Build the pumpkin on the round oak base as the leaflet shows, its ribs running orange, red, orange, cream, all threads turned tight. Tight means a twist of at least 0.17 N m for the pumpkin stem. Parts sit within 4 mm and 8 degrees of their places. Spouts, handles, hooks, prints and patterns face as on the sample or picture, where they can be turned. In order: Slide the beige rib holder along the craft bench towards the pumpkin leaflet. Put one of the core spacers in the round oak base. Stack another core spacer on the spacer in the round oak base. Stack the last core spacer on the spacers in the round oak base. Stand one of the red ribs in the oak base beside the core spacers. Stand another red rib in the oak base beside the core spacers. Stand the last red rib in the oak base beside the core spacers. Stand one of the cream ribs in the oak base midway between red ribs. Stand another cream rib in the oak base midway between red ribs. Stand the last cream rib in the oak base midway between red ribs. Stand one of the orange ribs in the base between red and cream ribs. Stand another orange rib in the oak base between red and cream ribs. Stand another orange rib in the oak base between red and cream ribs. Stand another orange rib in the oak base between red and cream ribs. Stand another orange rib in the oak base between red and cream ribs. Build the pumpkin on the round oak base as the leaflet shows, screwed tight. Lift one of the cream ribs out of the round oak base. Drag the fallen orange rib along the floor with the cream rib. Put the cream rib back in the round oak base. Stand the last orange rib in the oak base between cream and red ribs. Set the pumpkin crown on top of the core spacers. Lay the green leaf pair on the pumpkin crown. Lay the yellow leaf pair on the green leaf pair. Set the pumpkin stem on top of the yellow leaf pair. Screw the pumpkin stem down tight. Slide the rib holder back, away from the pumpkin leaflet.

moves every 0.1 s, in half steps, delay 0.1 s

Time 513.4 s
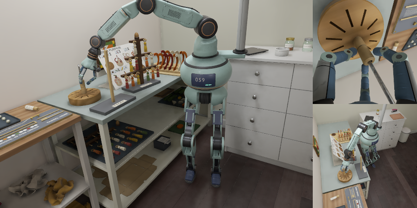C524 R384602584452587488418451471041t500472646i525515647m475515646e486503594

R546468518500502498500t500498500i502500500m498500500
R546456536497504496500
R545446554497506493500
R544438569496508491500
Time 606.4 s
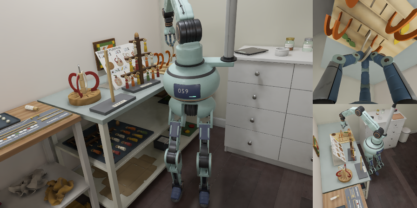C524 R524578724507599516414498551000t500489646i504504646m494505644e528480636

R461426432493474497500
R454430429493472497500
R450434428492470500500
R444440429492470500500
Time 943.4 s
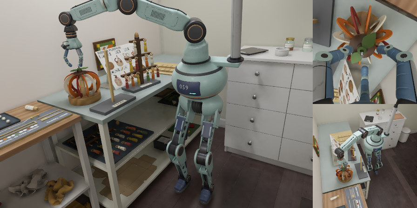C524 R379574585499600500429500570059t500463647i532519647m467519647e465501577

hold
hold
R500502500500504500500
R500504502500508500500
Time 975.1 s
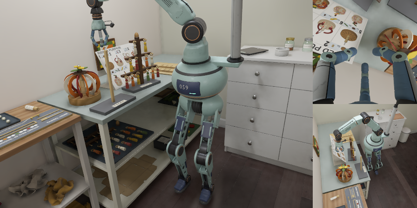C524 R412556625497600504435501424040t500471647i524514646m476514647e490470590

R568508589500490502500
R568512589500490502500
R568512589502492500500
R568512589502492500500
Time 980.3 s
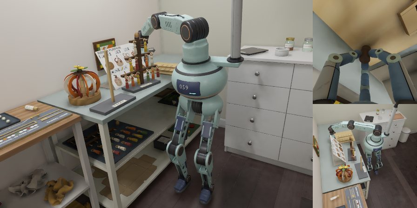C524 R466621737492599507477505403017t500483646i515509646m487508646e506531658

Rt500512494m515491491
R500494500
R500486500i484491491
R500476500
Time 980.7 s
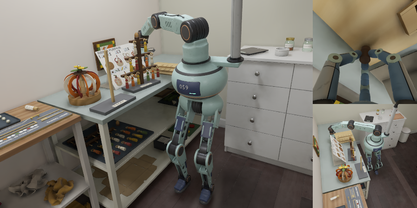C524 R466620737492599507477505403016t500484646i515508646m487508646e506530658

R500472500
R500476500
R500480500
hold
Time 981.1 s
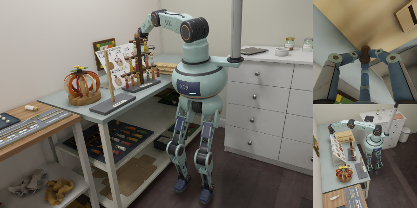C524 R466614737492599507477505403016t500484646i515508646m487508646e506526658

R500496500
hold
hold
R502484500
R506466499
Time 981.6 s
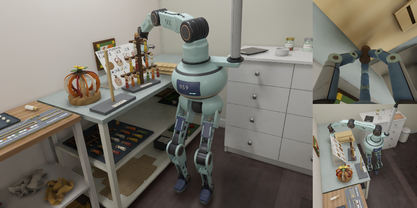C524 R466613737492599507477505403016t500484646i515508646m487508646e506525657

R520442496498498500500
R535426491496496501500
R543414482494492503500
R543410467493488503500
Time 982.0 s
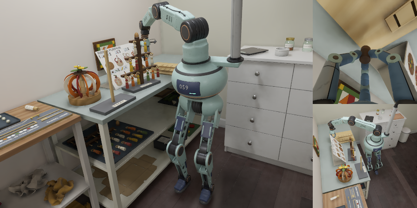C524 R471601736491599506479504402016t500484646i515508646m487508646e508515656

R529412450493484503500
R514422436494482503500
R493436422496478503500
R475448413496476503500
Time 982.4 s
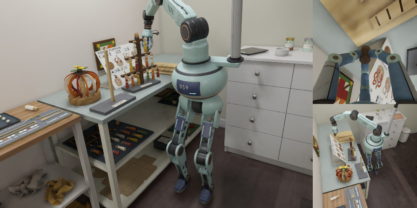C524 R477583724488599501491500400016t500484646i515508646m487508646e513494649

R462456409498476502500
R456462409500478502500
R452468407500478500500
R448470408500478500500i483492491
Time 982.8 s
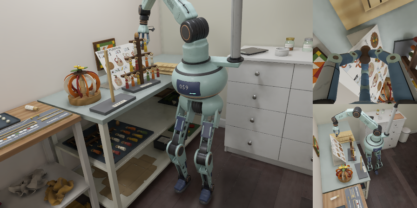C524 R468574704486599499509500400016t500484646i515508646m487508646e511479635

R446474411500478502500
R445474413500478502500
R443474413500478502500
R443474413500480502500
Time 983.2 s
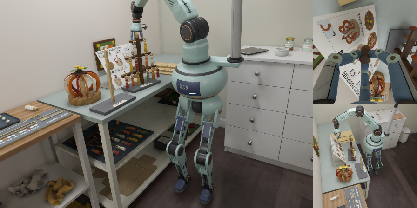C524 R455567682486599498527502404016t500484646i515509646m487507646e507469619

R441472414502480502500
R441472416502480500500
R441470416502480500500
R439468416500482500500
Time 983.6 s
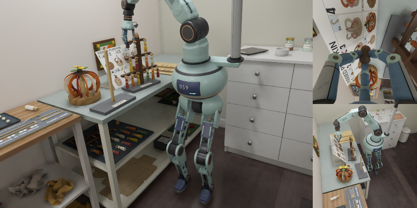C524 R444562666486599498539504408016t500484646i515509646m487507646e505465610

R439466418500482500500
R440466420502482500500
R439466418502482500500
R440466420502484500500
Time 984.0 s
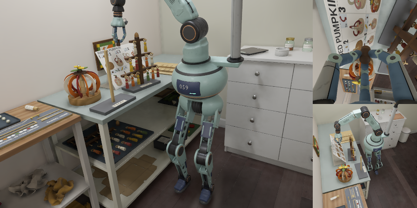C524 R429554646487599498553505415016t500484646i515509646m487507646e502463598

R438466418500484500500
R436468419500486500500
R436474419502486498500
R436478419502486498500
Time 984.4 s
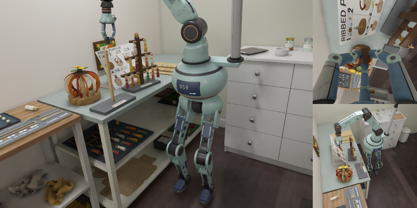C524 R415547628488599498562506422016t500484646i515509646m487507646e497465591

R435484417500486498500i483491490m515492492
R435490417500488498500
R433500415500490498500
R433508415500490500500
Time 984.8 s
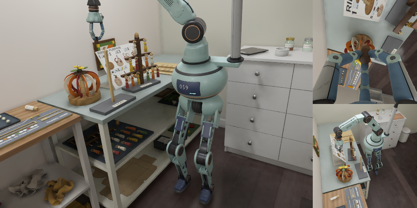C524 R403544612490600498568505427016t500484646i514509646m487508646e491468587

R436518419500492500500
R438526418500494498500
R438536422500494498500
R444544429498494500500
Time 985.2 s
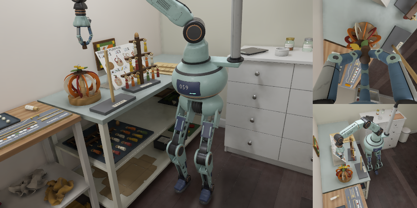C524 R387550592493600498573504432016t500484646i514509646m487508646e477482580

R457548447498496500500
R473546464
R486542480
R495534493
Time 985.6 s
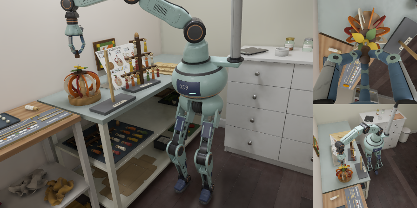C524 R381559584493600497574503433016t500484646i514509646m487508646e472489577

R500520500
hold
hold
hold
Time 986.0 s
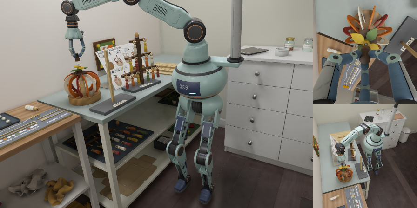C524 R381562583493600497574503433016t500484646i514509646m487508646e471490577

hold
R500504500
R500508500500500502500
R500510500
R500510502
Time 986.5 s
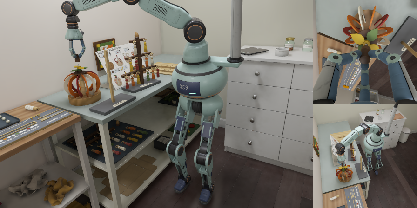C524 R381563584492600497574504433016t500484646i514509646m487508646e471490577

R498512502
R500512502498500502500
R500510500
R500508500
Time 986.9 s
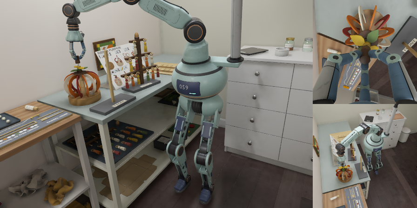C524 R381566584491599496574504433016t500484646i514509646m487508646e471490577

R500508500
R500510500
R500508500i484490491
R500510500
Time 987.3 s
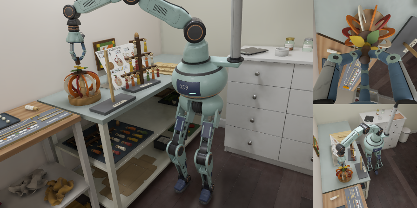C524 R380568584491599496574504433016t500484646i514509646m487508646e471490577

R500510500
R500510500
R500508500
R500500502
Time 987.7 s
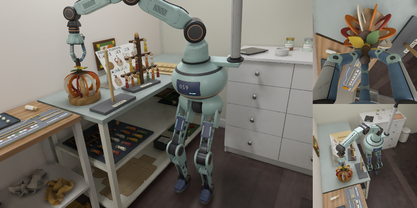C524 R380570583491599496574504433016t500484646i514509646m487508646e471491577

hold
hold
hold
hold
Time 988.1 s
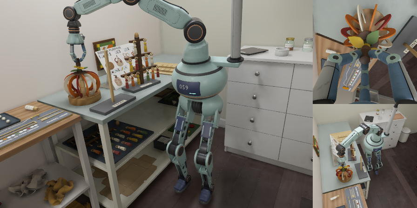C524 R380569583491599496574504433016t500484646i514509646m486508646e471491577

hold
hold
Rt500509496i487492493m513493493
Rt500503499i495497498m505497498
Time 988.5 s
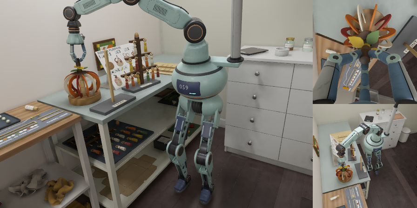C524 R380569583491599496574504433016t500484646i514509646m486508646e471491577

Rt500499500i501500500m499500500
Rt500497500i503501500m498501500
Rt500495500i504502500m496502500
Rt500490500i509505500m491506499
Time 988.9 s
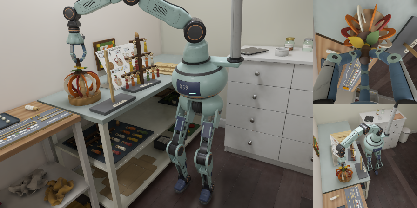C524 R381569584491599496574504433021t500481646i516510646m484509647e471490577

Rt500492500i507504500m490506499
R500498500m494504500
hold
Rt500500501m501500501
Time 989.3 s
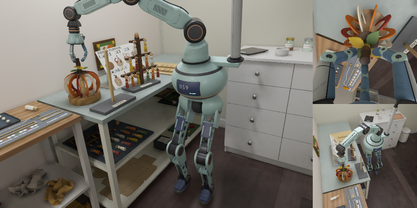C524 R381569584491599496574504433039t500473646i523514646m475514646e471490577

R500498500
R500486500502500500500
R502470500502498498500t500498500i501501501m499500500
R504458499503496493500
R504454499504496491500
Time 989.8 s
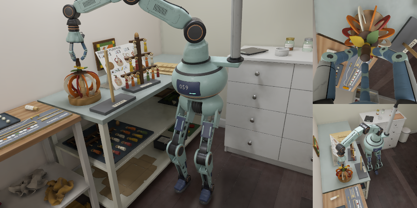C524 R381566584491600497574504433039t500472647i524514646m476514647e471490577

R500472500506494489500i501500500
R494494501504494489500
R492516500
R494526501502500498500
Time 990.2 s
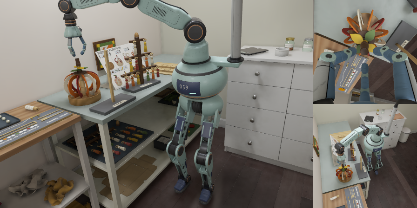C524 R381560584499600500577501436042t500471647i525515647m475514647e468495577

R498518500
hold
hold
hold
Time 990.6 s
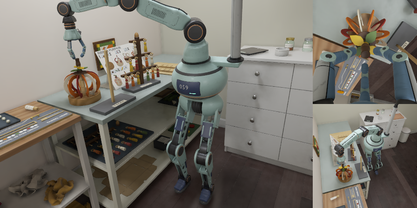C524 R380564584500600501577501436042t500471647i525515647m475514647e467498577

R500512500
R502522498500500498500
R502526498
R500522500
